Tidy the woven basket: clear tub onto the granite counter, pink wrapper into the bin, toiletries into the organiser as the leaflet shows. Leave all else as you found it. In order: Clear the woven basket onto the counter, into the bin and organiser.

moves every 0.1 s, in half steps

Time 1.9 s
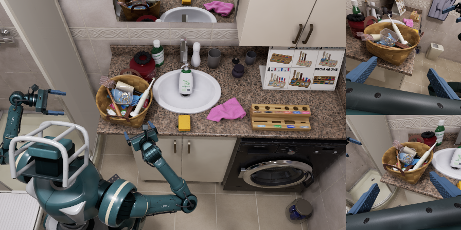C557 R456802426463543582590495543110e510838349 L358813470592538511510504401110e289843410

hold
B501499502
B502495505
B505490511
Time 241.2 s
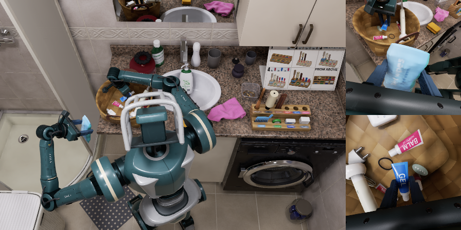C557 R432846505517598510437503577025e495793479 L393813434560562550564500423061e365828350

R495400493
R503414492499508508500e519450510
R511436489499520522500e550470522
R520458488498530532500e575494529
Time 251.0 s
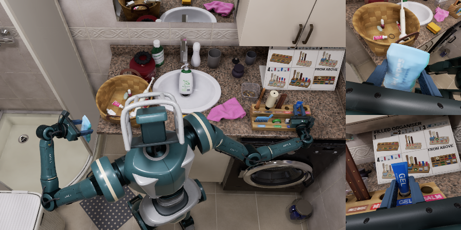C557 R665840478507505600600494494025e588833403 L393813434560562550564500423061e365828350

R502512500
R500510500
R500510500
R500512500
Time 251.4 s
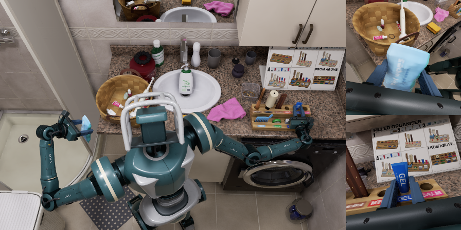C557 R665842478507505600600494494025e589833404 L393813434560562550564500423061e365828350

R500512500
R500510500
R500510500
R500500500
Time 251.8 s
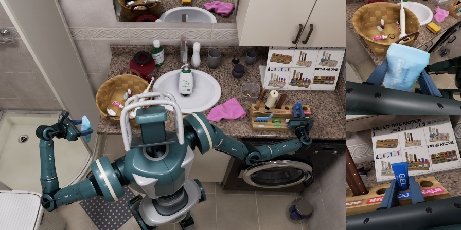C557 R665844478507504600600494494025e589833405 L393813434560562550564500423061e365828350

hold
hold
hold
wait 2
R500500500500500500510
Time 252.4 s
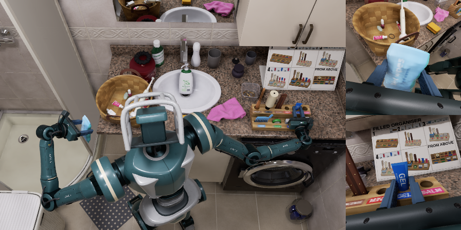C557 R665844478507505600600494494025e589833404 L393813434560562550564500423061e365828350

hold
hold
hold
hold
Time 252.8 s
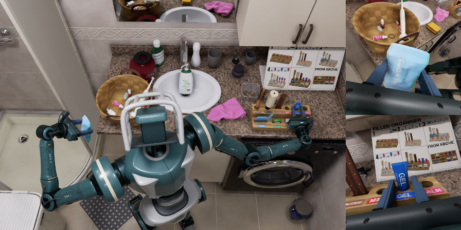C557 R665843478507505600600494494035e589833404 L393813434560562550564500423061e365828350

hold
R498496482
R496486449
R484472432498498500500
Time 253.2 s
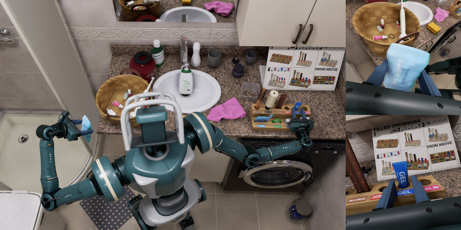C557 R664842473507505600600494494035e588834400 L393813434560562550564500423061e365828350

R459462441494496499500
R435454456490494501500
R415450472488494503500e452518428
R403452483486492502500
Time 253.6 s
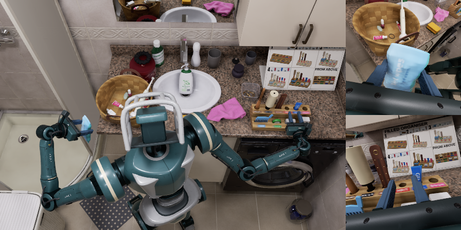C557 R652833463504512599600494497035e579837384 L393813434560562550564500423061e365828350

R401460488486490502500
R394474494484488502500
R391490499481488504500
R387498505479488504500
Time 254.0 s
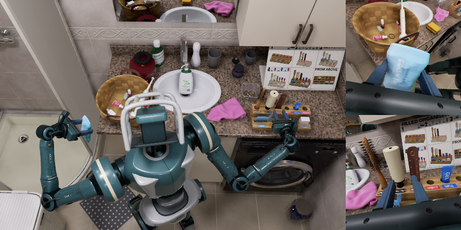C557 R630827461497524597600496504035e570837371 L393813434560562550564500423061e365828350

R386504507479488504500e460496459
R388506511481488504500
R393508522482488502500
R397506534484490502500
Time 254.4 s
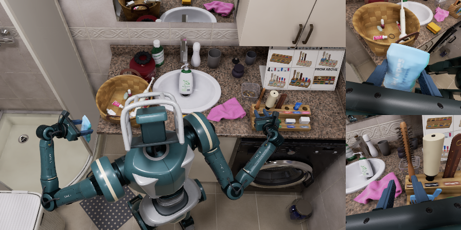C557 R606827463489538592599499512035e563835363 L393813434560562550564500423061e365828350

R406504547490490501500
R414504560494490499500
R419504573496492500500
R422504578496492500500
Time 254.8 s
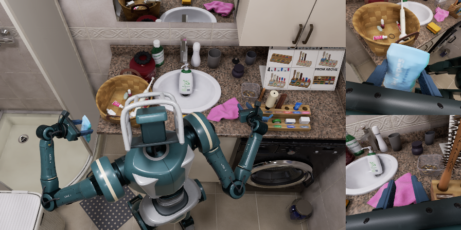C557 R587828476484543589598500518035e566835365 L393813434560562550564500423061e365828350

R424504578496492500500e540516555
R425502576496492500500
R421500573496492500500
R417500569496490500500
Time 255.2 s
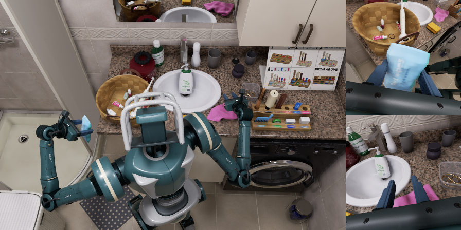C557 R569829492479546586597500524035e575838378 L393813434560562550564500423061e365828350

R414498562496488500500
R409494552496484500500
R402492543496480498500
R397492534494478497500
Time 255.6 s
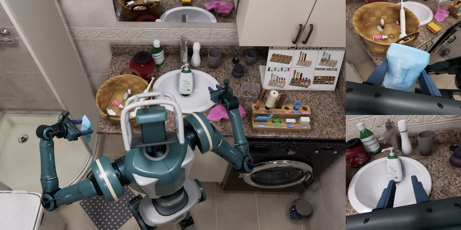C557 R549828504469548582594500535035e581840396 L393813434560562550564500423061e365828350

R392488530494476497500
R389488523494476497500
R387488515494476497500
R388488507494476497500
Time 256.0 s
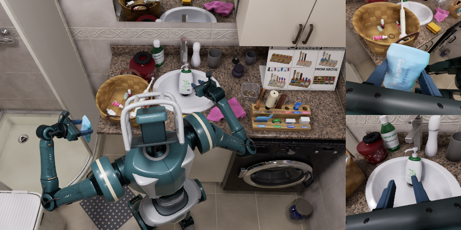C557 R525825509457552574586499551035e586837417 L393813434560562550564500423061e365828350

R391488503494474497500
R398490496495468493500
R405492489497456488500
R411494486500446484500
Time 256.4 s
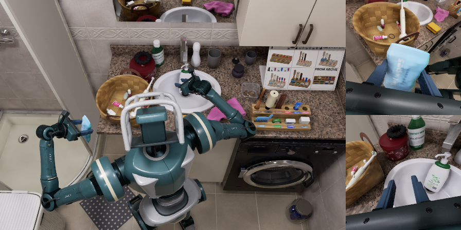C557 R503823509444558560571496570035e587827438 L393813434560562550564500423061e365828350

R421496487500438480500
R431496488501434478500
R443498491503438478500e471458573
R448498494502440480500e446502568
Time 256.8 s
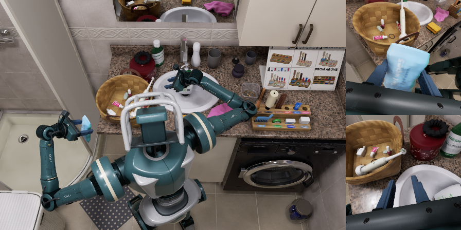C557 R488823506434568532532487594035e585813455 L393813434560562550564500423061e365828350

R447498492500436480500e423520572
R445498492501432478500e407516576
R443498491503432476500e394508576
R443498491503432474500
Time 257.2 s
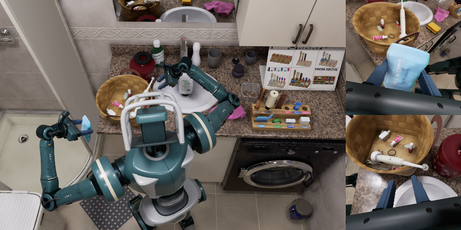C557 R476823504439579501482485597035e566816470 L393813434560562550564500423061e365828350

R444498494503430474500
R446496494503430476500e391464556
R448498494503432476500e404444547
R450498496503432476500e409424542
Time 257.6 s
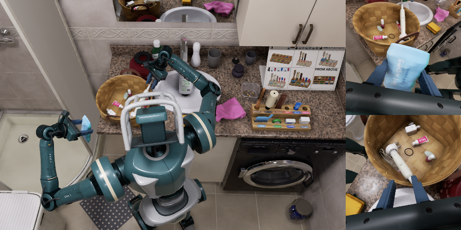C557 R464823503462589475433493574035e543808483 L393813434560562550564500423061e365828350

R450498498503432476500e404416533
R450498500503432476500e395418520
R451498502503432476500e386418507
R451498502503434476500e380418492 Le500500502
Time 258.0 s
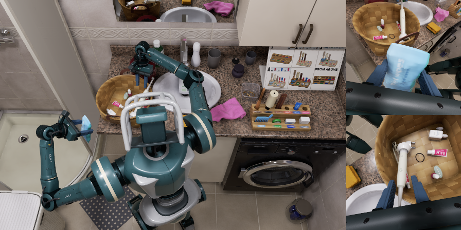C557 R453823502496593465405507531035e520790487 L393813434560562550564500423061e365828350

R453498505505434476500e374428475
R453502505503436476500e366432454
R459516507502444480500e378458445
R469536508504456484500e399496448
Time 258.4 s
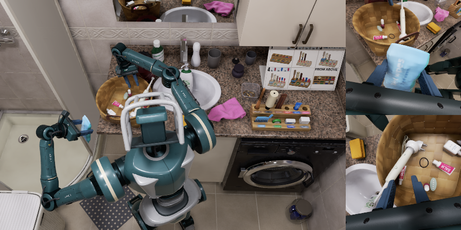C557 R444823503527592472404524486035e492777478 L393813434560562550564500423061e365828350

R483570506503474490500
R494594503
R500574502
R500532500
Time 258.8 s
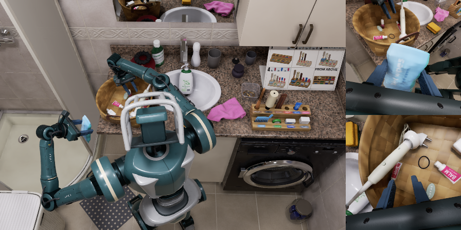C557 R442838504535591476407529475035e484784474 L393813434560562550564500423061e365828350

hold
hold
R500500500500500500496
hold
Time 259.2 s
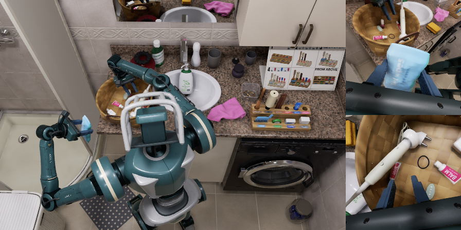C557 R441839504534591477407529476035e484785474 L393813434560562550564500423061e365828350

hold
R500500500500500500496
hold
R500500500500500500496
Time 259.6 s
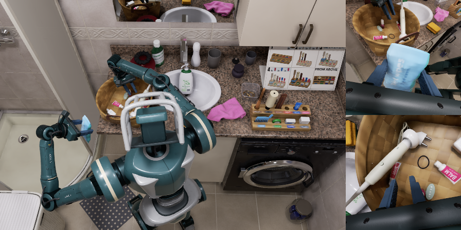C557 R441839504534591477407529476027e484785474 L393813434560562550564500423061e365828350

hold
R500500500500500500496
hold
R500500500500500500496
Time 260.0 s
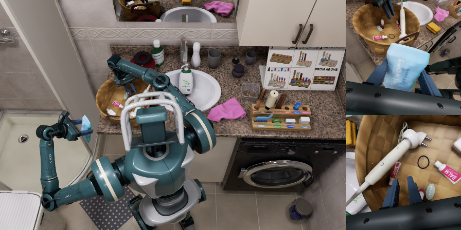C557 R441839504534591477407529476019e484785474 L393813434560562550564500423061e365828350

hold
R500500500500500502496
hold
R500500500500500500497
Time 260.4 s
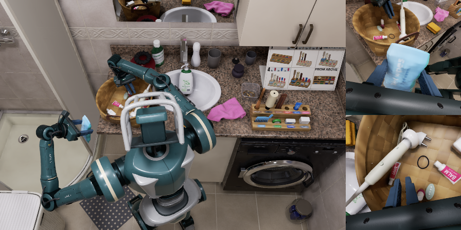C557 R441839504534591476407528475011e485785474 L393813434560562550564500423061e365828350

R500500500
R500500500500500500497
hold
hold
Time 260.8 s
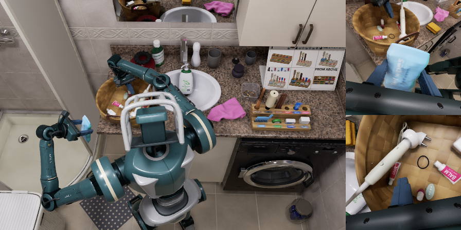C557 R441839504534591476407528475000e485785474 L393813434560562550564500423061e365828350

R502500500500498500500
R516516502498482496500
R534534504495462489500
R544546505493452487500
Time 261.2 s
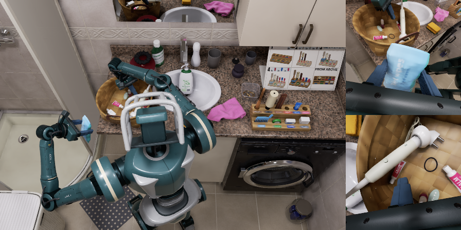C557 R446844504542589482415532458000e486786475 L393813434560562550564500423061e365828350

R546546505495450487500
R544540505495454487500
R540536501494462485500
R537528496494478479500
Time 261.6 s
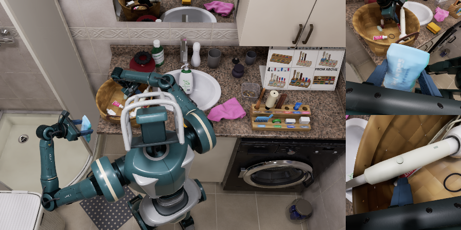C557 R455852505556583493436538433000e491789478 L393813434560562550564500423061e365828350

R535522494497492473500
R531518492497498471500e476512481
R531516492497500473500e476512483
R521508494498500482500
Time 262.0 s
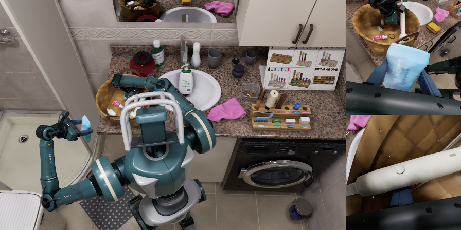C557 R462856504571570493446548431000e487793475 L393813434560562550564500423061e365828350

hold
hold
hold
hold
hold
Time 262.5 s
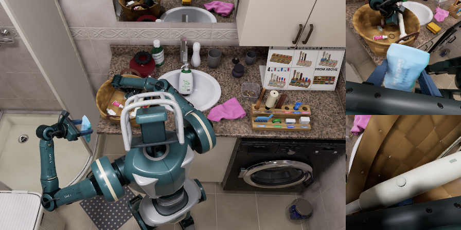C557 R462856504572569493447549431000e486794474 L393813434560562550564500423061e365828350

R500506500
R500508500
R500500500
R502498500
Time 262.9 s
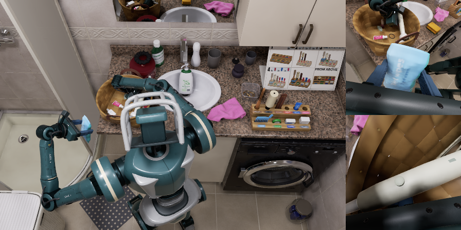C557 R462856504572569493447549431000e485794474 L393813434560562550564500423061e365828350

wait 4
R502500500
hold
R500500500
R498502500
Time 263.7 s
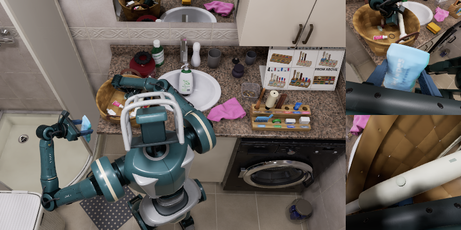C557 R462856504572569493446549431000e486794474 L393813434560562550564500423061e365828350

R498506500
R498508500
R498508502
R498508502
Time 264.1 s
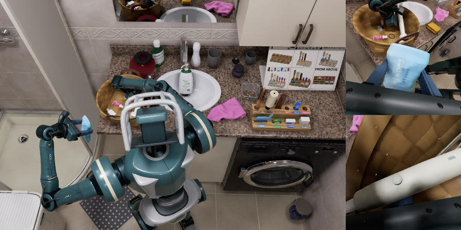C557 R462857504572569493446549431000e485795473 L393813434560562550564500423061e365828350

R500498500
hold
hold
hold
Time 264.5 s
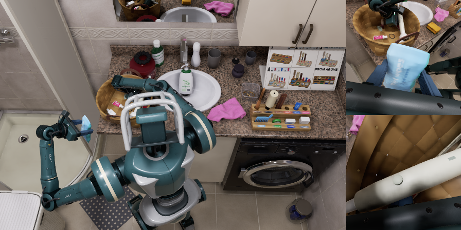C557 R462857504572569493446549431000e485795473 L393813434560562550564500423061e365828350

hold
hold
hold
hold
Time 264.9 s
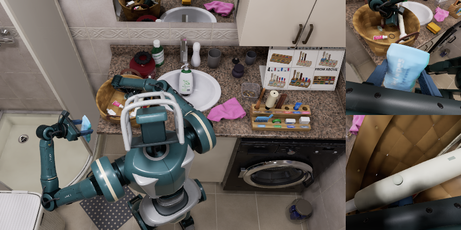C557 R462857504572569493446549431000e485795473 L393813434560562550564500423061e365828350

R498500500
R494500497
R491500495
R491500493
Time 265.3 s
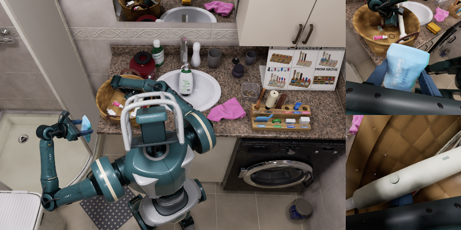C557 R460857503572569493446549431000e484795472 L393813434560562550564500423061e365828350

R493500493
R493502495
R491502495
R494504497
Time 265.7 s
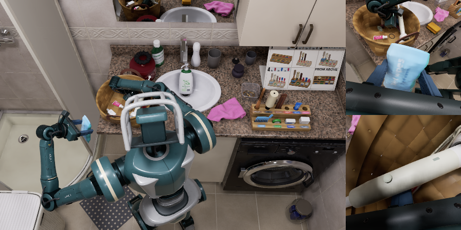C557 R459857502572569493446549431000e482796471 L393813434560562550564500423061e365828350

R498506500
R500506500
R500506500
R500508500
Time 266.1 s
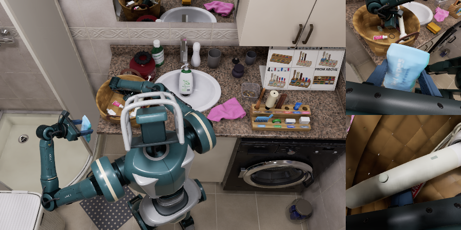C557 R459858502572569493446549431000e481797470 L393813434560562550564500423061e365828350

R500506500
hold
hold
R498500500
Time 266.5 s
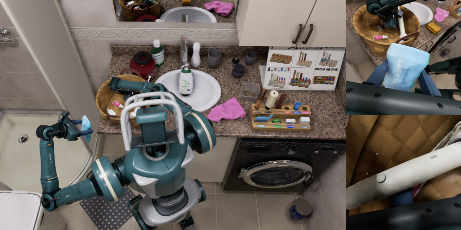C557 R459859502572569493446549431000e481797470 L393813434560562550564500423061e365828350

R496496500
R496492500
R494490499
R494492499500500502500
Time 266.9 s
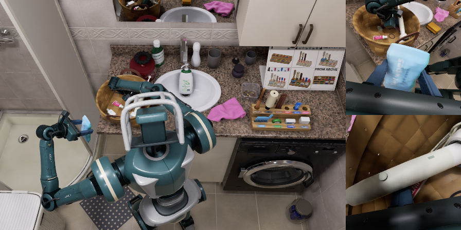C557 R457857502572569493446549431000e480797469 L393813434560562550564500423061e365828350

R492494499500500504500
R490496501501500508500
R490498499501500510500
R492502499501500508500
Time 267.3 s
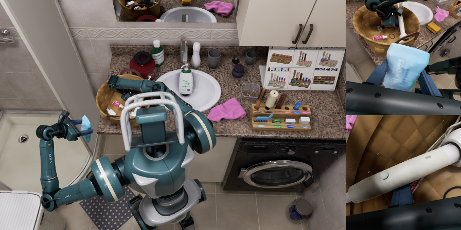C557 R456857501568573493444546431000e481795471 L393813434560562550564500423061e365828350

R496506500
R500506500
R500500500
hold
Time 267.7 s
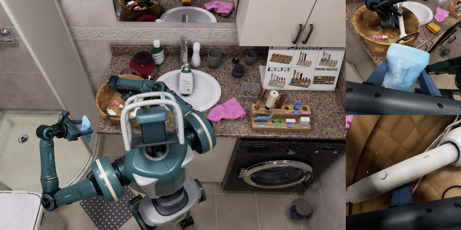C557 R455857501567574493443546431000e482795471 L393813434560562550564500423061e365828350

hold
hold
hold
hold
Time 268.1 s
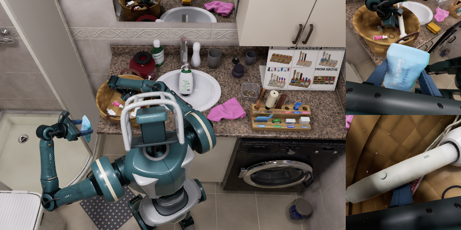C557 R455857501567574493443546431000e482795471 L393813434560562550564500423061e365828350

R498502502504506500500
R496502502508510503500
R492502501514518504500
R490502503519524506500
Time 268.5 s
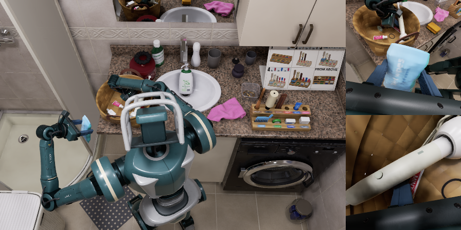C557 R454857502565576492436549441000e482795471 L393813434560562550564500423061e365828350

R488502503523528507500
R486500502523530509500
R484500500523532509500
R486500500523532509500
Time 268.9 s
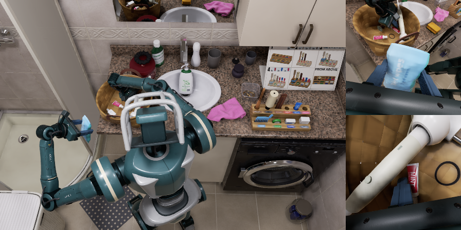C557 R451858502558581492422553467000e483793472 L393813434560562550564500423061e365828350

R486502500521532509500
R484502500521534509500
R482502500521534510500
R484502500519534510500
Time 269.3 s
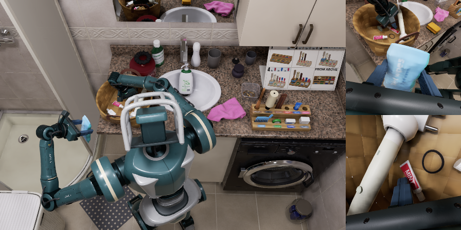C557 R447858502549587492413549496000e485792474 L393813434560562550564500423061e365828350

R484502500517534510500
R484502498515532508500
R488500499509520505500
hold
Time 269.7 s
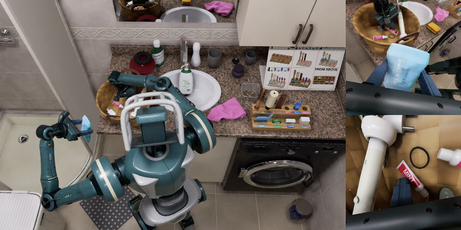C557 R445858502543590492412544517000e487791475 L393813434560562550564500423061e365828350

hold
hold
hold
hold
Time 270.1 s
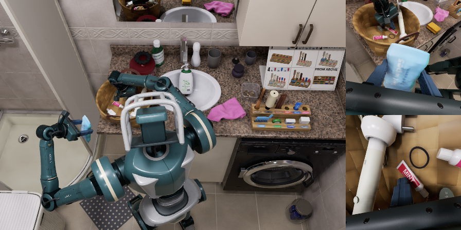C557 R445858502543590492412544517000e487791475 L393813434560562550564500423061e365828350

R498486502500498502500
R496474502500492504500
R491476505497478512500
R489486509494466519500
